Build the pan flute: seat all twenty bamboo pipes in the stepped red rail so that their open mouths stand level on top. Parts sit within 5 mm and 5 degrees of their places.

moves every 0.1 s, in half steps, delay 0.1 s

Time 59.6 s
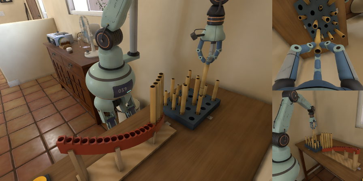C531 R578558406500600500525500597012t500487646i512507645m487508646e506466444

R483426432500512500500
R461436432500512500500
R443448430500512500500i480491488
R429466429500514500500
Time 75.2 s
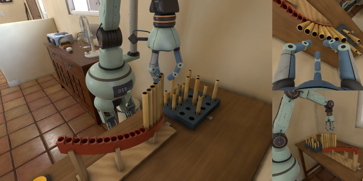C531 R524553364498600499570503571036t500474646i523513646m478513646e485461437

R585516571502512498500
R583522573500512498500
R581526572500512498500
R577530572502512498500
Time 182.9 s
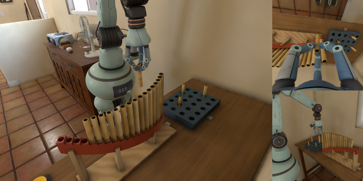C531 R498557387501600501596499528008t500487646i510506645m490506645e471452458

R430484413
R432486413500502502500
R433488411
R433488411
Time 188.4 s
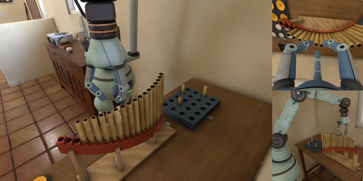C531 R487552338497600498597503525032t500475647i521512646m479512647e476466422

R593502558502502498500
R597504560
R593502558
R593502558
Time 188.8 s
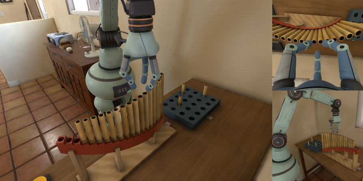C531 R508552351498600499597502525032t500475647i521512646m479512647e481463430

R593504560500502498500
R595508560
R594512562
R588520563
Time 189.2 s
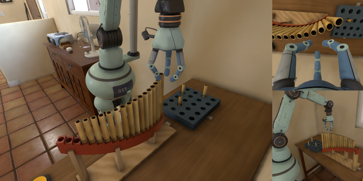C531 R525554363498600499597502524032t500475647i521512646m479512647e485462434

R584530565502502498500
R578536566
R575542570
R575544570
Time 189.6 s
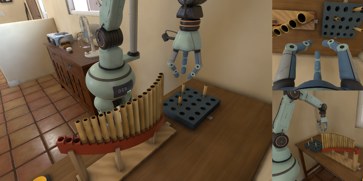C531 R543561377498600499597502523032t500475647i521512646m479512647e491463437

R572544567500502498500
R571548569
R571546569
R571546569
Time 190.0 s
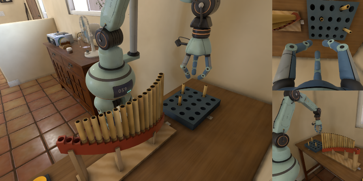C531 R561572394499600499598502522032t500475647i521512646m479512647e502466439

R573548570
R571548569500502498500
R570548567
R564548563
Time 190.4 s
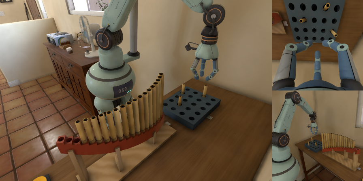C531 R577582410499600499598501521032t500475647i521512646m479512647e513471442

R555550554502500498500
R540546538
R527540527
R515530514500500498500
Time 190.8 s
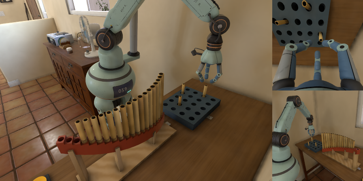C531 R587592419499600500598501521032t500475647i521512646m479512647e522478443

R506520505
hold
R500502500
R500500500
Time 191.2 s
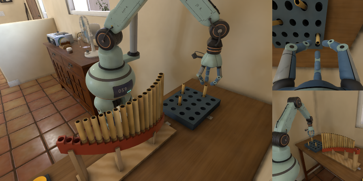C531 R587595420500600500598500521032t500475647i521512646m479512647e523479443

hold
R500502500
R500510500
R502522502
R502534502
R500540500
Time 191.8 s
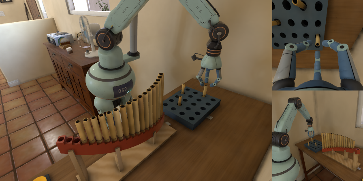C531 R588599420500600500598500521032t500475647i521512646m479512647e525481442

R500534500
R500520500
R500510500
R500504500
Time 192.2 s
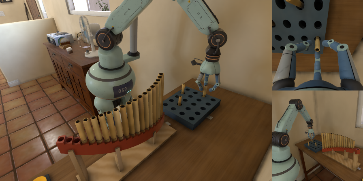C531 R587605420500600500598500521032t500475647i521512646m479512647e527484441

hold
hold
Rt500507500i495497500m506497500
Rt500513500i490494500m511494500
Rt500508500i494497500m506497500
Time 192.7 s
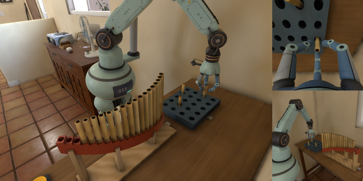C531 R588605420500600500598500521022t500481647i517510647m483510647e527484441

Rt500506497i492496497m508495496
Rt500503500i496498500m504498500
Rt500507498i493496497m508496497
Rt500512495i486492492m514492492
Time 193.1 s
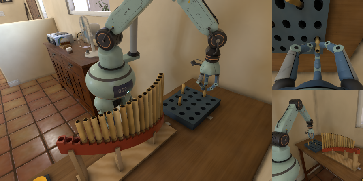C531 R588605420500600500598500521011t500487647i512507647m489507647e527484441

Rt500517490i480488485m521488485
R500498500t500515491i481489487m519489487
R500488500t500515491
R500472500m519489487
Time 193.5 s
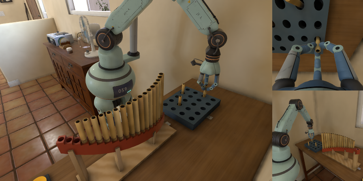C531 R588604420500600500598500521008t500489646i511507646m490506646e526483442

R500452500i481488487
R496436500
R482430494
R465432488
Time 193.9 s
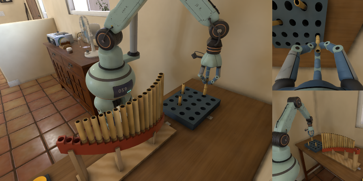C531 R587593420500600500598500521008t500489646i511507646m490505645e523479443

R441436482
R424436476
R414440473
R410444471
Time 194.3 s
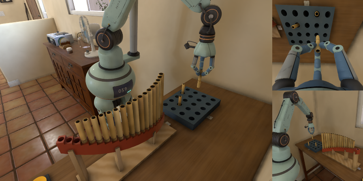C531 R571577415501600500598499521008t500489646i511507646m490505645e506466445

R410448471m520491487
R410448471
R408450471
R408452471
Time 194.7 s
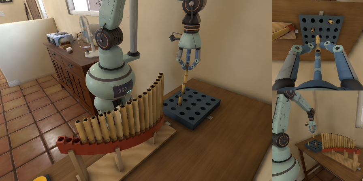C531 R554567409501600500598499521008t500489646i511507646m490506646e493459448

R409452469
R407454467
R409460463
R410466455
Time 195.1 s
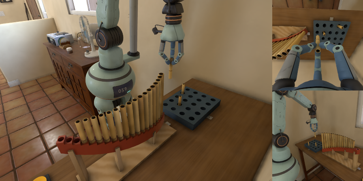C531 R533557402501600500598499521008t500489646i511507646m490506646e479454454

R411474447
R413482441
R414488435
R417490429500500502500
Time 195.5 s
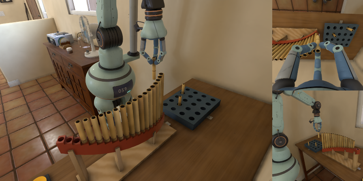C531 R512552389501600500598499521008t500489646i511507646m490506646e473452457

R419492426
R419494426
R421496424
R421496424
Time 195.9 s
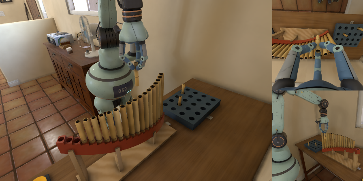C531 R494550373501600500598499521008t500489646i511507646m490506646e473454450

R421496424
R421494422
R421494424
R421496422
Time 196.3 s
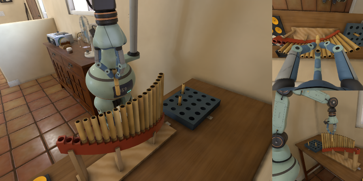C531 R479549359500600500598500521008t500489646i511507646m490506646e472456442

R423496424
R423496422
R426498420
R432500419
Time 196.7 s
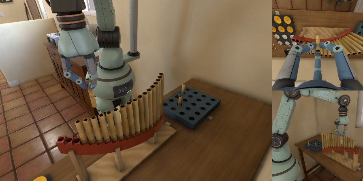C531 R460547340500600500598500521008t500489646i511507646m490506645e466464424

R447502424
R463504428m519489487
R486510438
R503516450
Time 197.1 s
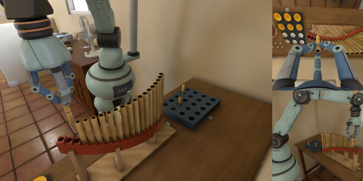C531 R452548324500600500598500521008t500489646i511507646m490506645e462475410

R511516469
R509516487
R504512496
R500506500
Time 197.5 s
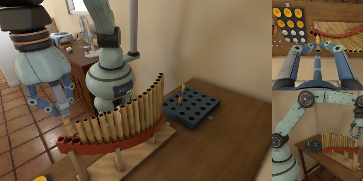C531 R454552320500600500598500521008t500489646i511507646m490506645e462478406

R500502500
hold
hold
R504504500
R508508501
